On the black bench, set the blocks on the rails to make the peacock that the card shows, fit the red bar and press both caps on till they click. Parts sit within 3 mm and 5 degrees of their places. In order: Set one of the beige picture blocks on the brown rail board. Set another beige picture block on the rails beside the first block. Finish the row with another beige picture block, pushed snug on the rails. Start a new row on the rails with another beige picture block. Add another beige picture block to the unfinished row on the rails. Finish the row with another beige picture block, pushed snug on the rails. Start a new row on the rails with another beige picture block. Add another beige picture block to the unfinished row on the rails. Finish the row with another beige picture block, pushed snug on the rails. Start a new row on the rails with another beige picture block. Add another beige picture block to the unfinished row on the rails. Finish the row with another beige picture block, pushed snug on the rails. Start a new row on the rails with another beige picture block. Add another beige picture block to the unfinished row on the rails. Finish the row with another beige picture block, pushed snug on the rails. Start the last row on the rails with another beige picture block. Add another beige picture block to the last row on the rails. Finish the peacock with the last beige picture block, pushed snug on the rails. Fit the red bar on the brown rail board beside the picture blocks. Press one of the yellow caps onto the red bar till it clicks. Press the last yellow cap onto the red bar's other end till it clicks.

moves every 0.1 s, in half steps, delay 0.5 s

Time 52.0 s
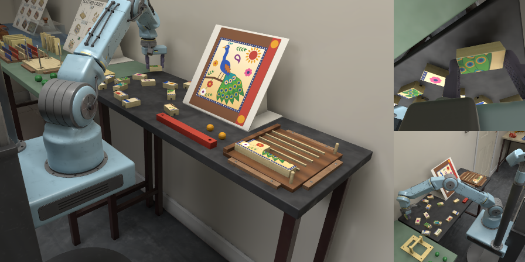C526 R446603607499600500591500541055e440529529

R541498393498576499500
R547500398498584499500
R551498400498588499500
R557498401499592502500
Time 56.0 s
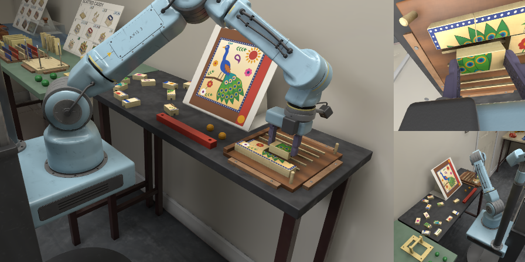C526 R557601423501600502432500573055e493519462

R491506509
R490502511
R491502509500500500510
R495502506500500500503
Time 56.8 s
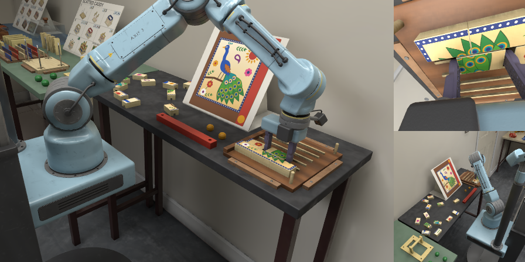C526 R555606425501600502432500574055e494520464

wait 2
R500484500
R498470504
R484464519500498500500
R467468537500496500506
R448474563500492500500
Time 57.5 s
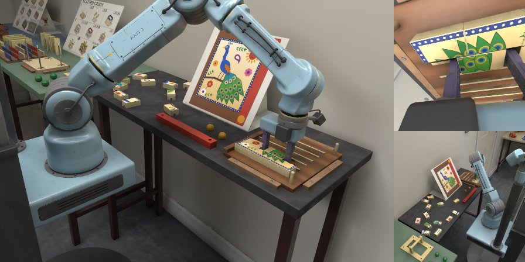C526 R555606425501600502432500574058e494520464

R432482584500486500500
R424490596499480502500
R419494600499476502500
R422498599499472502500
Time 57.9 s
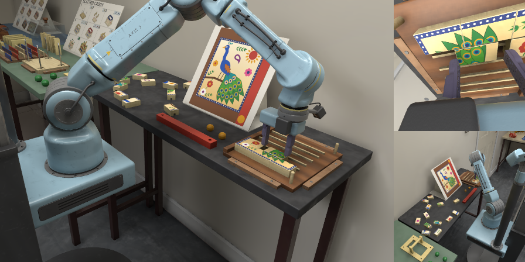C526 R554601427501600502432500573058e491517465

R420500603500470500500
R420500603499468502500
R420498603499464502500
R421498606499462502500
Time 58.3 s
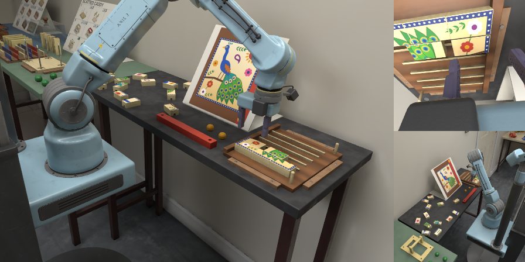C526 R540597444501600502425500566064e476506474

R419500605497462501500
R418500607497460501500
R419500605500460500500
R418500607502458501500
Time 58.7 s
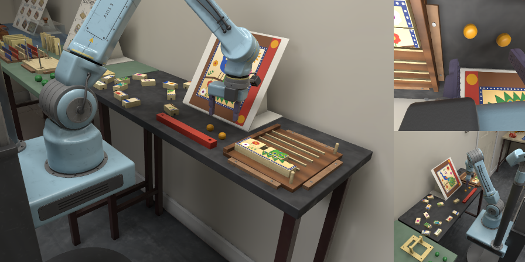C526 R523597465501600501412500548064e460498481

R419500605502460501500
R417500606500460500500
R414500607500460500500
R414500607499460502500
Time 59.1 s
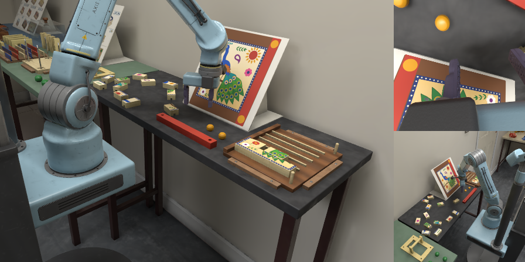C526 R505597488500600499402500521064e444493484

R412502606499462502500
R413502604502464501500
R413500604502464501500
R416500599500468500500
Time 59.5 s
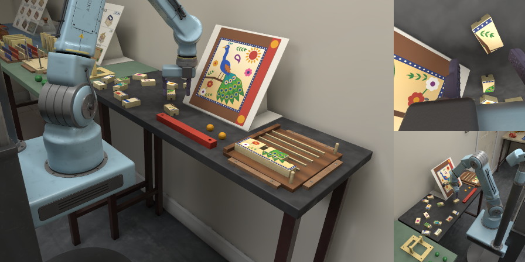C526 R487597511500600500400500490064e433492486

R414502602500472500500
R412502601502474501500
R413502599502478501500
R414506598500484500500
